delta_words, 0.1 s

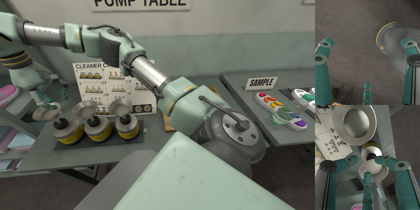R -387 316 304, 0 100 -1, -69 0 -72, 40, tips 0 -30 146, 23 13 147, -23 13 147. L -456 379 -197, 0 100 0, 35 0 94, 142, tips 0 82 147, 71 -41 147, -71 -41 147. Base. Head -50 48. Camera 567, 0 74 67, 100 0 0

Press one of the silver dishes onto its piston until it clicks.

R left 55 down 17 near 5 tipaway 0 close 9t500502499i496497499m504497499 L right 0 B500500500
